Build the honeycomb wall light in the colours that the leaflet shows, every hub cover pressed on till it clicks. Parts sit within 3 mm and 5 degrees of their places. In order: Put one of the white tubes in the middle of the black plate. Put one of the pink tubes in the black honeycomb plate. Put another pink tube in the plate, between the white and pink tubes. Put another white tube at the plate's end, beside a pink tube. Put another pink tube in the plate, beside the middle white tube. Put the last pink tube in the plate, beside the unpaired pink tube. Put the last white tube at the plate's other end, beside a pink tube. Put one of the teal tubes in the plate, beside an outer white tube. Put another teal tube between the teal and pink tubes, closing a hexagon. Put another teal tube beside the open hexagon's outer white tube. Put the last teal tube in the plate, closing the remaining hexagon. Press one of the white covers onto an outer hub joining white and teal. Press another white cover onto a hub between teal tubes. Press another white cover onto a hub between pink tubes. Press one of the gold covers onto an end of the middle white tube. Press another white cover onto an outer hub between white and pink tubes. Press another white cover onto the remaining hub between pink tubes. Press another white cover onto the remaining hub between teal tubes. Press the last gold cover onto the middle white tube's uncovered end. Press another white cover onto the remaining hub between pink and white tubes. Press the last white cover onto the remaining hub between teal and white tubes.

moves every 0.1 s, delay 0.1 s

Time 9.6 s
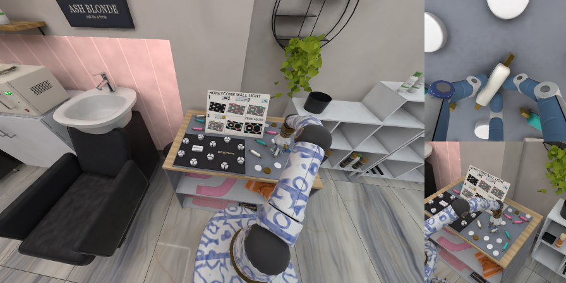C547 R603677395500600500416500555020t500481647i514510645m486510645e578578326 E496547

R474470501500497500500
R460480501499496499500
R449492502499495499500
R445498503500494499500
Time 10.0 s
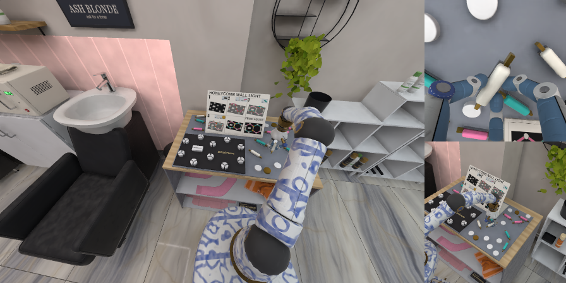C547 R592666395501600500414501551019t500481647i513510645m486510645e572569324 E496547

R445499503500493499500i498495498
R444500502499493499500i500495499m501496499
R444500502499493499500
R446500503500492500500i502495500
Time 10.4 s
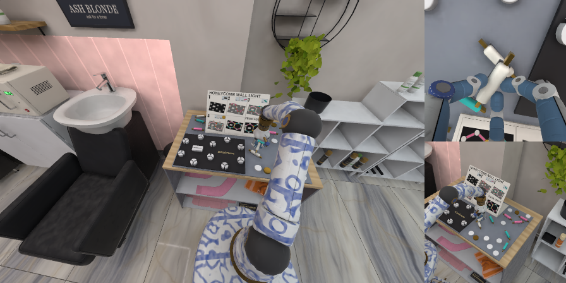C547 R567666396503600500409503542016t500480647i511510644m489509644e560563325 E496547

R445500502499492500500
R444500502499492499500i499496499m502496499
R444500502499492499500
R444500502499493499500
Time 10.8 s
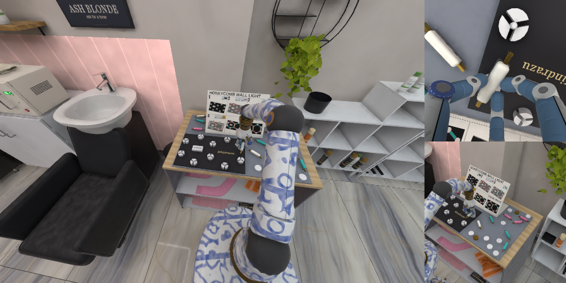C547 R539666397505600499405505529016t500480647i511509644m489510644e546562328 E496547

R445500503500493499500
R445499503500493500500
R445499502500494500500
R450501502500496500500
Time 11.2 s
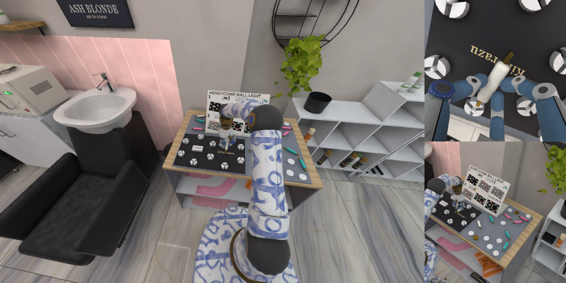C547 R518666398506600499402506520016t500480647i511509644m490510644e537564330 E496547

R458503502500496500500
R470508501
R481511501500499500500
R492508500
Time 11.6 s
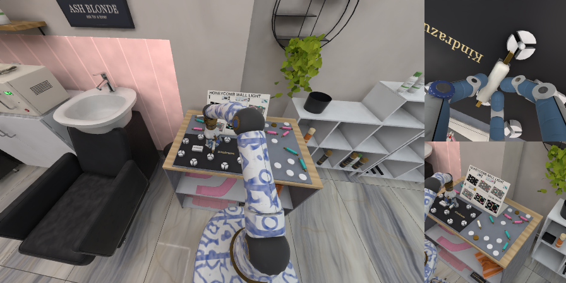C547 R498668398507600499401507514016t500480647i511509644m490510644e526570334 E496547

hold
hold
hold
hold
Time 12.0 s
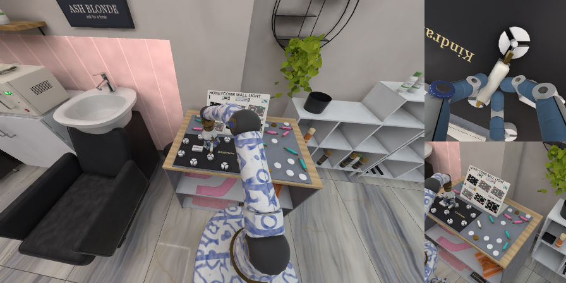C547 R497670398507600499401507514016t500480647i511509644m490510644e525570334 E496547

R500501499
R500503498500501500500
R500504499m500495499
R500504500
R501504500
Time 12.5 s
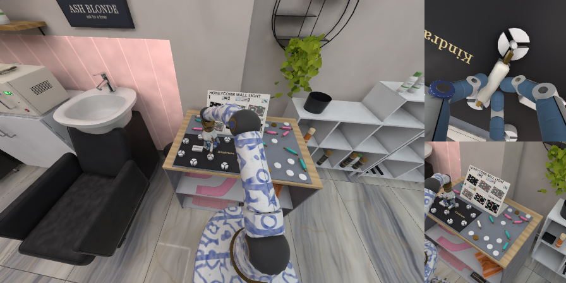C547 R497671398507600499401507515016t500480647i511509644m489510644e525570334 E496547

R501504500
R500505500m501496499
R500505500
R500504500
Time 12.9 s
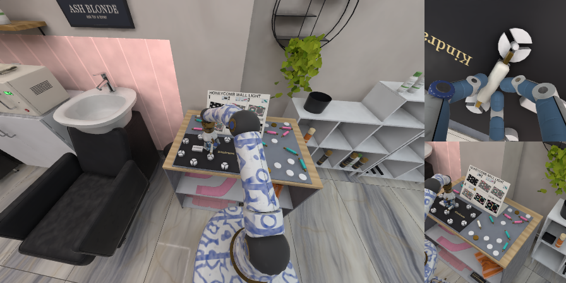C547 R497673398507600499401507515016t500480647i511509644m489509644e525571335 E496547

R500504499
R500504499
R500504500
hold
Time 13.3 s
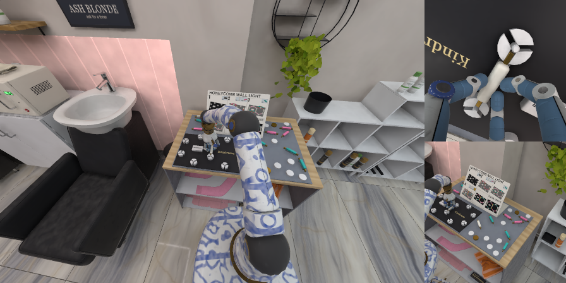C547 R497675398507600499401507515016t500480647i511509644m489510644e525572335 E496547

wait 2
Rt500504498i499498499m501498499
Rt500499500i500499500m501500500
Ri501500500m499500500
Rt500499500i502501500m498501500
Rt500498500i503501500m497501500
Rt500497500i503502500m496501500
Rt500492499i510504501m490504501
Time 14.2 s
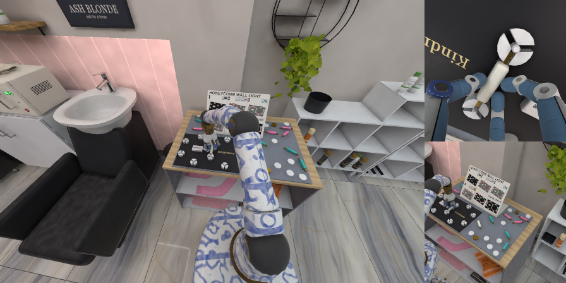C547 R497676398507600499401507515021t500477647i513511644m488511644e525573335 E496547

Rt500494500i510503502m490503502
Rt500496500i509502502m491503502
R500500500i505501501
R501495500
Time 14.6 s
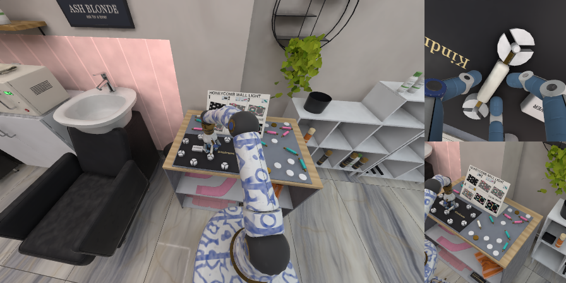C547 R497676398507600499401507515038t500471647i523514646m478514646e525573335 E496547

R502485500m498500500
R510479501500502500500i501500500
R525477503500506500500
R540482505501510501500
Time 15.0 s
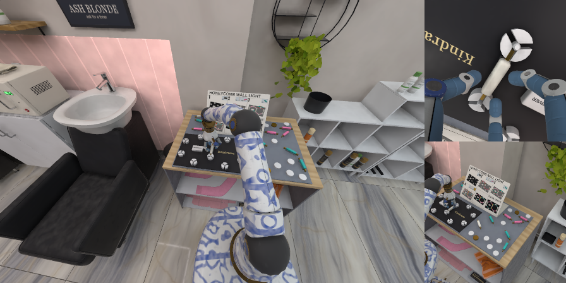C547 R499670398507600499402507516041t500471647i524514646m476514646e526570334 E496547

R549491506501514502500
R553497507501516502500
R554499507501517502500
R554498507501518502500e528501499
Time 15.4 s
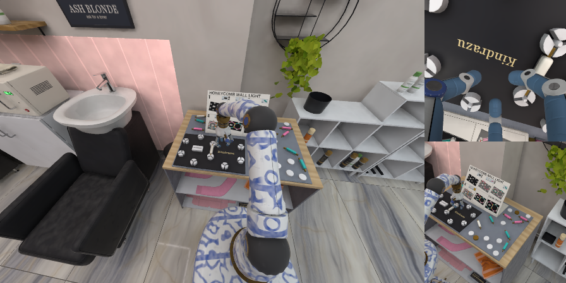C547 R519665401504600499407504535041t500471647i525514646m475514646e536565331 E496547

R554498507501517502500e528504500
R551499507501515501500
R545499506500512501500
R538499505500508501500
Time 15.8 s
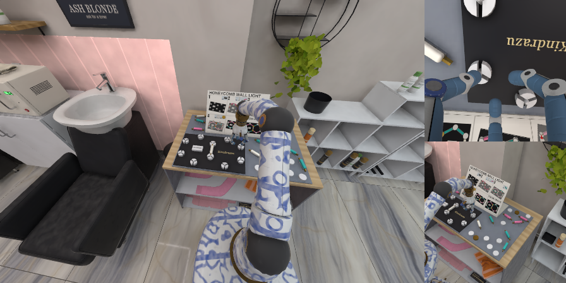C547 R545664404501600500420501560041t500471647i525514646m475514646e550567331 E496547

R530499504500505500500
R518499502500503500500
R507500501
R502499500
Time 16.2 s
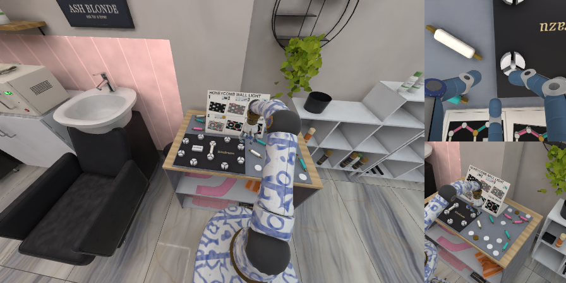C547 R556664406500600500425500566041t500471647i525514646m475514646e554569331 E496547

hold
hold
B500497498
B499489491
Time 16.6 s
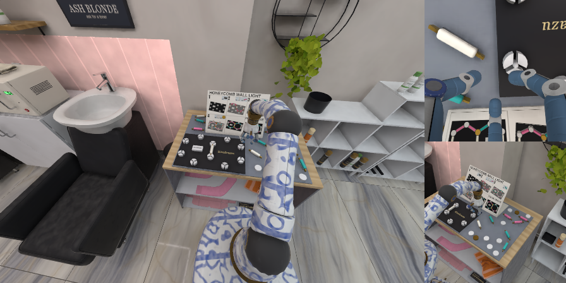C547 R556664406500600500425500566041t500471647i525514646m475514646e554569331 E496547

B497477482
B495467474
B494459468
R500500500 B494455465
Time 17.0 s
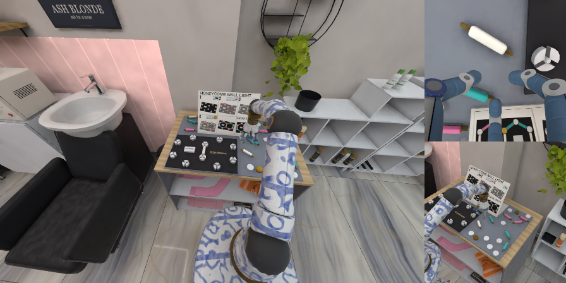C547 R556664406500600500425501566041t500471647i525514646m475514646e554569331 E496547

B494454464
B494457466
B494461469
B496471477
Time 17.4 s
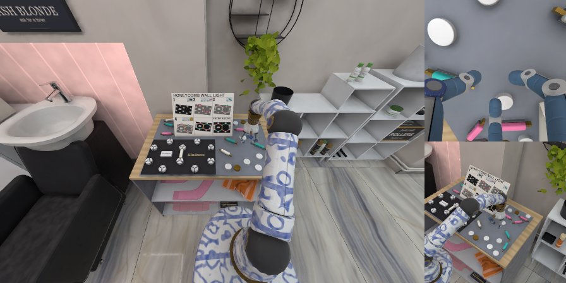C547 R556664406500600500425500566041t500471647i525514646m475514646e554569331 E496547

B498481485
hold
B503499499
B510501500
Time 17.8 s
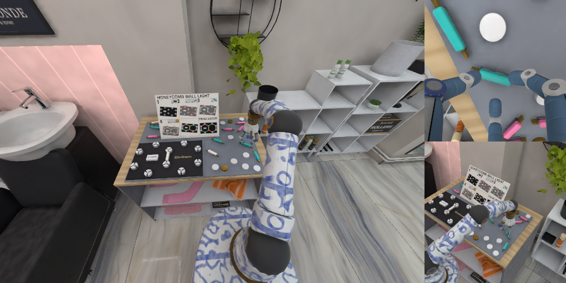C547 R556664406500600500425500566041t500471647i525514646m475514646e554569332 E496547

B518500500
B525500500
B530500500
B534500500
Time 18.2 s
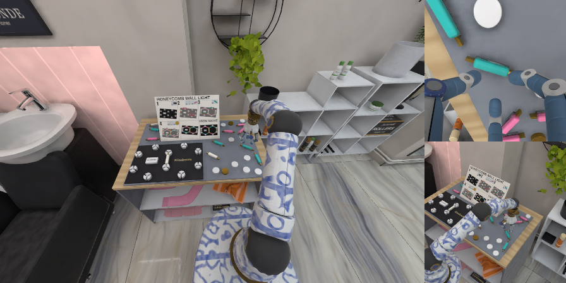C547 R556664406500600500425500566041t500471647i525514646m475514646e554569331 E496547

B537500500
B539500500
B540500500
B540500500
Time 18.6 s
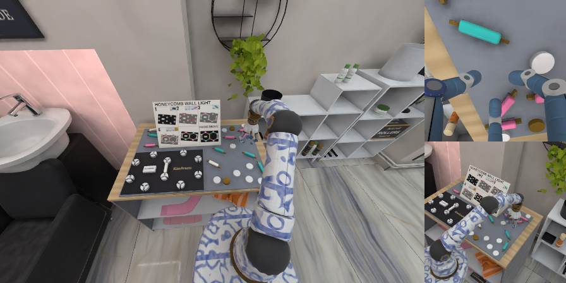C547 R556664406500600500425500566041t500471647i525514646m475514646e554569331 E496547

B537500500
B533500500
B528500500
B522500500
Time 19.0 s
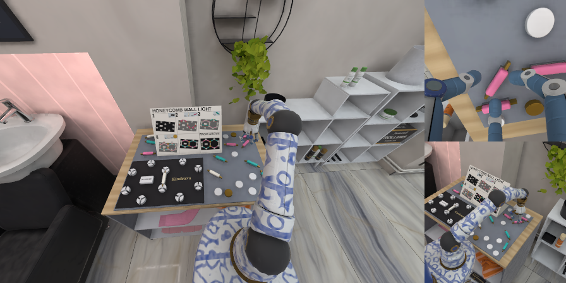C547 R556664406500600500425500566041t500471647i525514646m475514646e554569331 E496547

B516500501
B509500500
hold
hold
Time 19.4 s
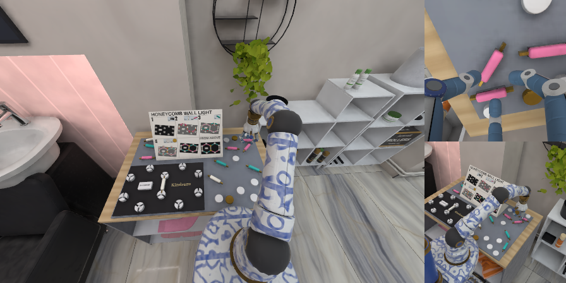C547 R556664406500600500425500566041t500471647i525514646m475514646e554569331 E496547

hold
hold
R502508501
R503516501
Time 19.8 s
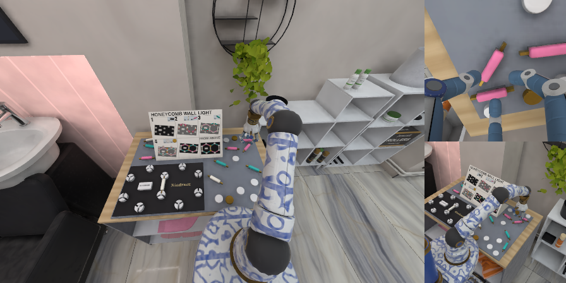C547 R556664406500600500425500566041t500471647i525514646m475514646e554569331 E496547

R503519501
R501517500
R500510500
hold
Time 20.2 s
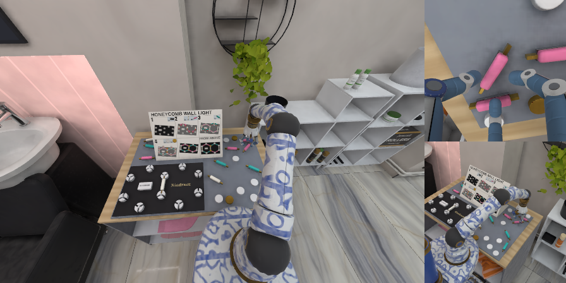C547 R557672406500600500425500566041t500471647i525514646m475514646e555573333 E496547

hold
hold
R499506499
R498512497501499500500
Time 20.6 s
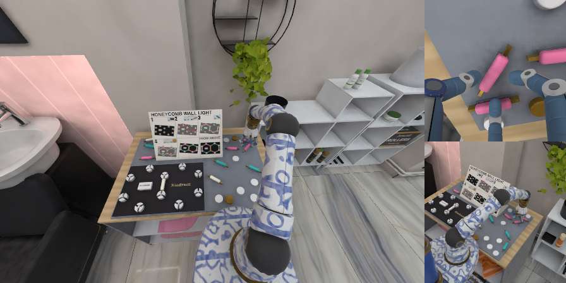C547 R557674406500600500425500566041t500471647i525514646m475514646e555573334 E496547

R498513498
R499511499
R500507500
hold
